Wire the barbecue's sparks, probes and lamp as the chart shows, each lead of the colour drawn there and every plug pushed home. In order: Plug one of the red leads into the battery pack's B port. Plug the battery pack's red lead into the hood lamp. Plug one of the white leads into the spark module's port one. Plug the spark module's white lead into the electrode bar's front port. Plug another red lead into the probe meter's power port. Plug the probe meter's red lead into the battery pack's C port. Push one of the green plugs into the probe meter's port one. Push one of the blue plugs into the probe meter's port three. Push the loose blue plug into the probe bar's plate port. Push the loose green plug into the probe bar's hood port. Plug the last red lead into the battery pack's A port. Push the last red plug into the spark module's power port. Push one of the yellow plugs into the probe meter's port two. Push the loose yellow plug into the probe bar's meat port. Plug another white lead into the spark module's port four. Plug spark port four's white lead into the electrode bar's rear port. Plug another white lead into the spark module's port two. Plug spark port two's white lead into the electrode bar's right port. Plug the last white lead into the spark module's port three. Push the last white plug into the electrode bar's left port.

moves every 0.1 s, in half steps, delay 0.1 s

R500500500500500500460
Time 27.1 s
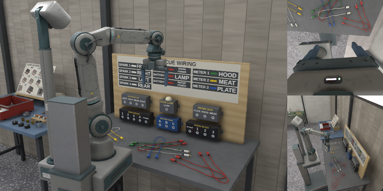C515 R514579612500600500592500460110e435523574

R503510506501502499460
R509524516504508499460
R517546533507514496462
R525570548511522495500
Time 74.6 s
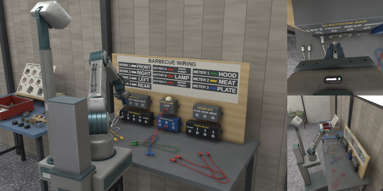C515 R468648748525589539584500446012e439553649

hold
hold
hold
hold
hold
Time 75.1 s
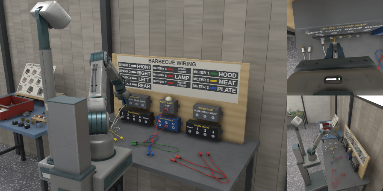C515 R469648749525588539584500446012e439553650

R504498502500498500500
R508496506
R511496512
R508500514
R508500514
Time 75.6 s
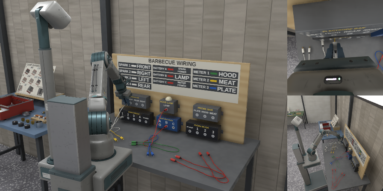C515 R470647750525588540585500447012e441554650

R509498516
R512500516
R514500517
R515500522
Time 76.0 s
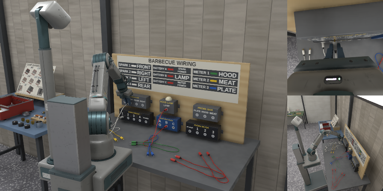C515 R472647753525589539585500447012e442556653

R516502523
R515502522
hold
R507500507
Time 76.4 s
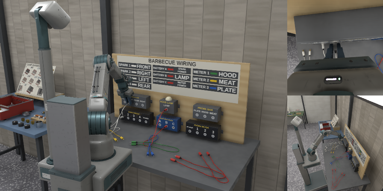C515 R473647755524589538585500447012e444559654

R504500502
R503500500
R503500500
R501500501
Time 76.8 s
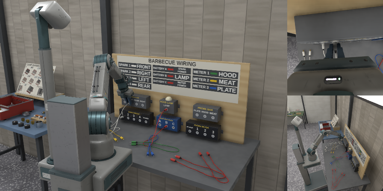C515 R473647755524589539585500447012e443558654

hold
R503500500501500499520
hold
hold
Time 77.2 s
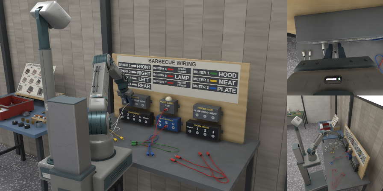C515 R473647755525588540585500447031e443558653

hold
R499496499
R495482491
R488466476500498500500
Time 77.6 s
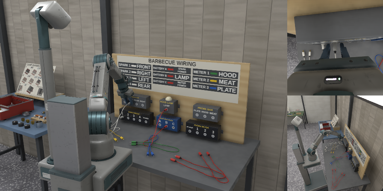C515 R473647755525588540585500447032e443557653

R479462443500490500500
R476472410500482500500
R484490383501474499500
R500508371501468499500
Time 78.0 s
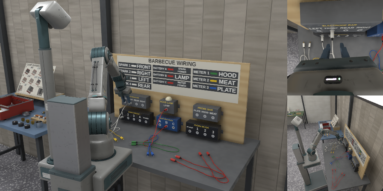C515 R469640741521588542589500455032e442547643

R524518371501466499500
R546520380501468499500
R553518398500472500500
R552516415500476500500e571482444
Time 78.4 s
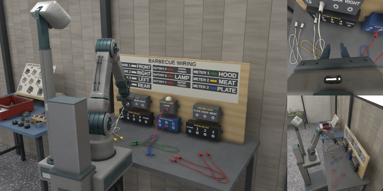C515 R475644714512587548597499477032e452534624

R550514425500480500500e565490447
R549514427500480500500e570494446
R550512428500480500500e570498443
R550512428501478501500e570502440
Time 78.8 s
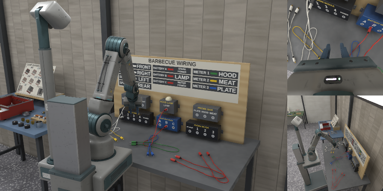C515 R485647698504587549600499493032e467531612

R552514424501478501500e569506436
R556514420501476499500e564508431
R559516414501476499500e562512428
R565518406501474501500e562516420
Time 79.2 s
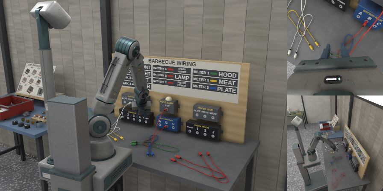C515 R496650681496587550600500509032e481532599

R568520397501470501500e559522414
R574520392503468500500e554524414
R574522389503468500500e546526418
R576522388501468499500e541528426
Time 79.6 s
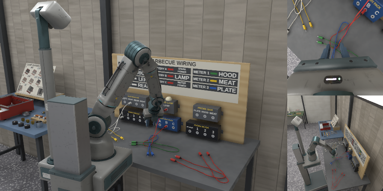C515 R511654659484586549595500531032e494536581

R576522388500470500500e536532430
R574520389500470500500e535534437
R574522389501468501500e534538443
R576522391501468501500
